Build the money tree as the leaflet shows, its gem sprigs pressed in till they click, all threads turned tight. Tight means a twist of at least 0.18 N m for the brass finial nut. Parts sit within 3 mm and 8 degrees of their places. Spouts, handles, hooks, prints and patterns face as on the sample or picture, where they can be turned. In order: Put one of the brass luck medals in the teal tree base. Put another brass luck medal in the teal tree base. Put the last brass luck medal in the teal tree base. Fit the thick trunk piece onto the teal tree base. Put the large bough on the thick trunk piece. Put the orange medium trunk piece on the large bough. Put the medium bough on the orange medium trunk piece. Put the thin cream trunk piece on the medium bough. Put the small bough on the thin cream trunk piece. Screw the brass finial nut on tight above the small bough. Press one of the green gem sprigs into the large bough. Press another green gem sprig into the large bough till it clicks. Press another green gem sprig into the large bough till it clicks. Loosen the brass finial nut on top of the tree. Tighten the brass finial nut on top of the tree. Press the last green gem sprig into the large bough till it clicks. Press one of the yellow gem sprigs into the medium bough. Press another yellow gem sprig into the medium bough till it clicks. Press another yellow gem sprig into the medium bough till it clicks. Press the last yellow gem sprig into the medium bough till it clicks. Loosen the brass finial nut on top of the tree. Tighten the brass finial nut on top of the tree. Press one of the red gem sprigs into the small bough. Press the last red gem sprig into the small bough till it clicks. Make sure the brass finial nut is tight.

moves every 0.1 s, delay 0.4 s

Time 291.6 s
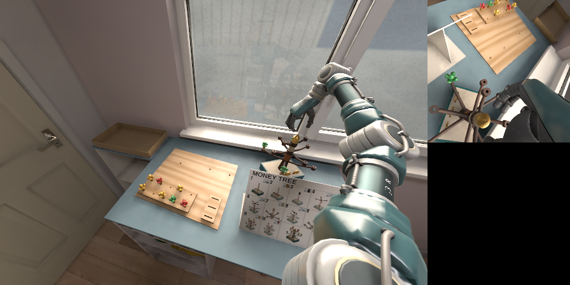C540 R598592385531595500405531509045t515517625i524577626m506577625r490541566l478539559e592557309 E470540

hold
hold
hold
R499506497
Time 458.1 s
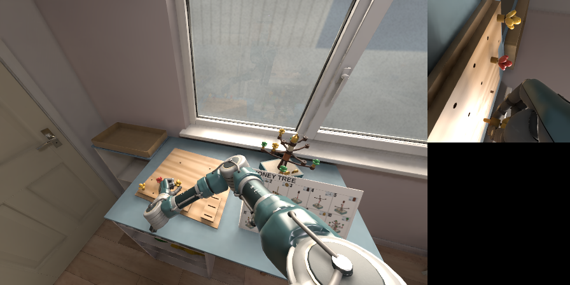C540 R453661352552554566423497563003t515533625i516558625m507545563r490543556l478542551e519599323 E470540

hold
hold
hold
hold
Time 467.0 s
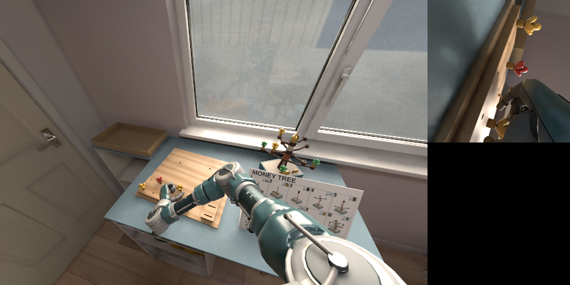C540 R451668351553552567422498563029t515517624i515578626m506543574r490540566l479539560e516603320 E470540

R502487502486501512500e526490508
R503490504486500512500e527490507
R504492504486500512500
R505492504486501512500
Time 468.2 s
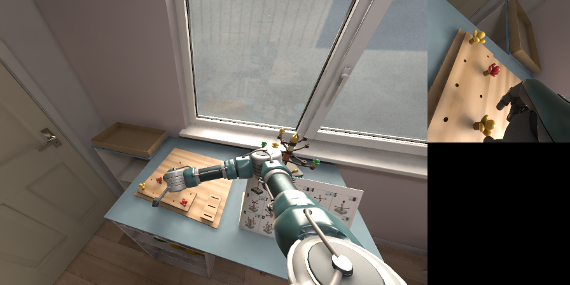C540 R452656352515596522424497565029t515517624i515578626m506543574r490540566l479539560e545592326 E470540

R499499498499500500500
hold
hold
R500508499t500504500i500494499
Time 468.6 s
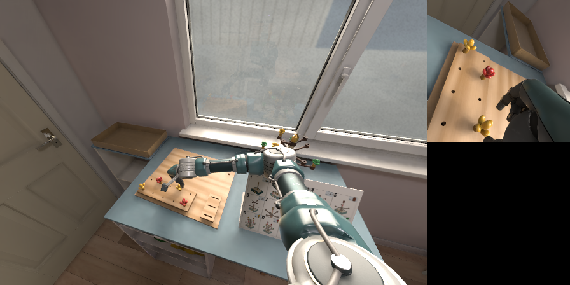C540 R453654353501600505425497566029t515517624i515578626m506543574r490540566l479539560e553590325 E470540

R500515499e498504499
R500519499500499500500t500504501i500494500e497506498
R499517499t500503500i500496500e498506498
R499514498501499501500t500504500i500496500e498506498
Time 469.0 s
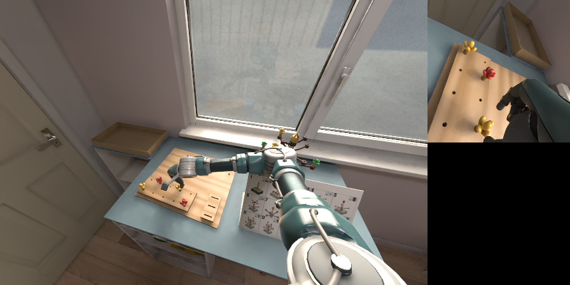C540 R453654353501600504425498566029t515517624i515578626m506543574r490540566l479539560e553590326 E470540

R500509498t499505500i499495500
R500505498500500500500
R500502499t500504500i500496500
Rt500505500i500494500
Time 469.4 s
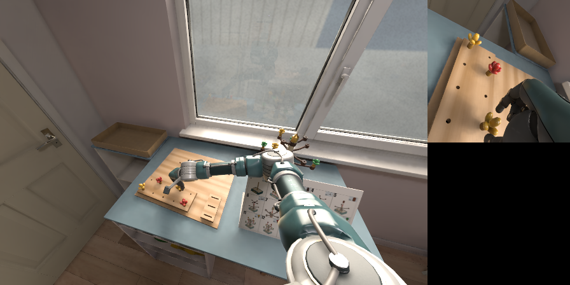C540 R453661354501600504424498565022t516521625i515571625m506543574r490540566l479539560e552592325 E470540

Rt500505500
Rt500502499i500498499
Rt500505498i501494498m500500498r500500499l500500499
R499498498t501509497i502491497m500500497r500500497l501500497
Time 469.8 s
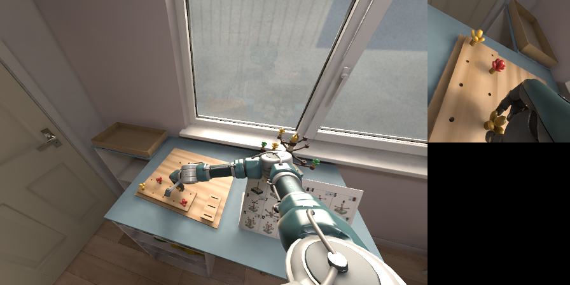C540 R453664353500600504424497565015t515526625i515567626m506543574r490540566l479539560e551593324 E470540

R499491498t501510498
R500480499i501491498m500500497r500500497l501501497
R505468500500503500500m500500497r500500497l501501497
R511460501500506500500m500500497
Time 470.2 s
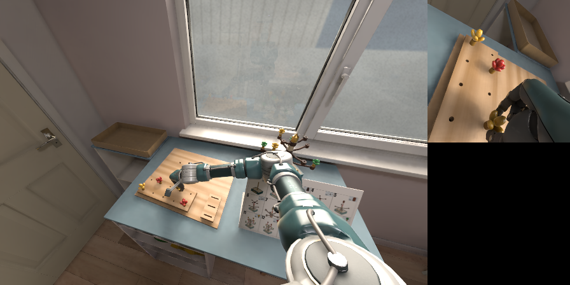C540 R453664354500600504424497565012t515527625i515565626m506543574r490540566l479539560e552593324 E470540

R521457504500508500500t501506498i501493498m500500497r500500497l500500498
R529459506500508500500t501507498m500500497r500500497l500500498
R536462507500509500500m500500497l500500498e531476496
R539465508500510500500t501510498i501491498m500500497r499501498l500501498
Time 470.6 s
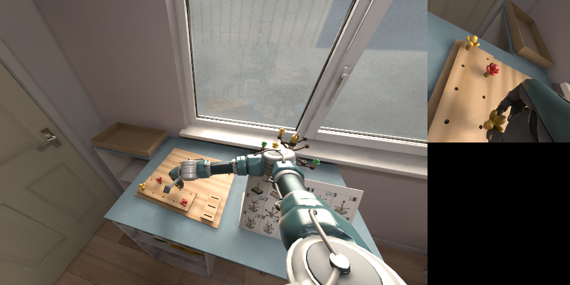C540 R454656354500600504425497566011t515528624i515564625m506544570r490540562l479540556e554590325 E470540

R541469509499510499500t501511497i502489497m500500497r499501498
R543471509499510499500t501513497i502488496
R544473509500510500500t501514496i502486495m500501498r500501499l500501499
R545474509500510500500t501509498i501491497r500501499
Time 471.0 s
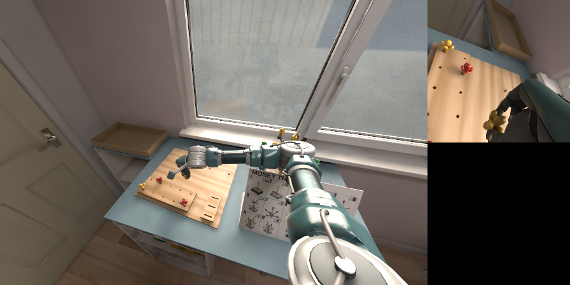C540 R466638356500600505434496575011t515528624i515564625m506544567r491540559l479540553e565581324 E470540

R546475510500511500500t500506499i500494499
R546476510499511500500i501494499r500501499
R546477509499511500500r500501500
R547478510500511499500m500500501
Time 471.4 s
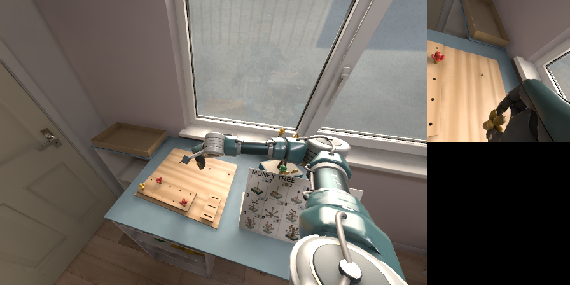C540 R483627360501600504445497583010t515528624i516564625m506544564r490541557l479541552e579573319 E470540

R547479510500511499500
R547479510500511500500
R548479510500512500500
R548479510500512500500
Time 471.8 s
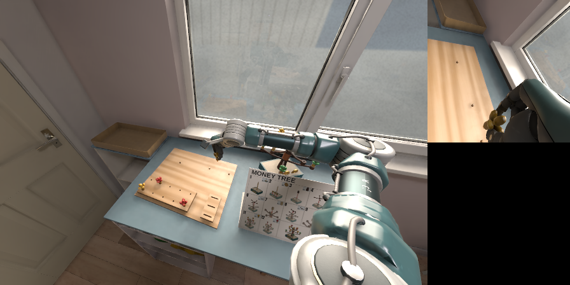C540 R505616366501600503461497592012t515528624i515564625m507545563r490542556l478542551e592566309 E470540

R548480510500512500500
R548480510500511499500
R548480509500511499500
R547480509500512500500
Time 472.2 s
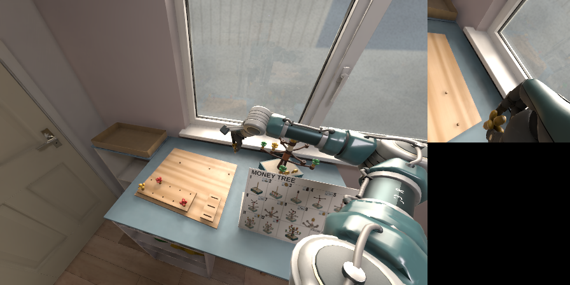C540 R526607371501600503477498597012t515528624i515564625m507545564r490543556l478542551e601561299 E470540

R547480510500512500500
R548481510500511500500e506500491
R549482510500511499500
R549483509500511499500
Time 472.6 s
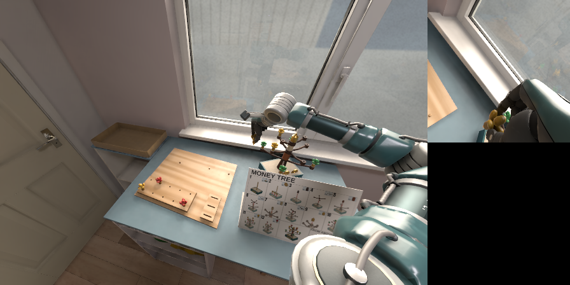C540 R548598375502600502494498600012t515528624i515564625m507545564r490543556l478542551e607557290 E470540

R549486509500511500500
R550488510500511500500
R551491510500511499500
R550495510500510499500t501509498i501492498
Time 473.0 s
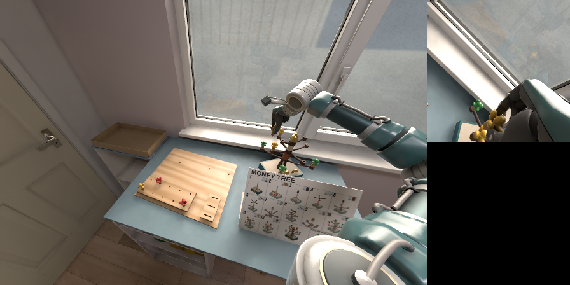C540 R566591380502600501510498600012t515528624i515564625m507545564r490543556l478542551e609556286 E470540

R550501510500510499500t501510497i501490497m500500499
R549508509500510499500t502512497i502488496
R545518508500510499500t502513497i502486496
R539529507500509500500t502515496i503485495r500501499
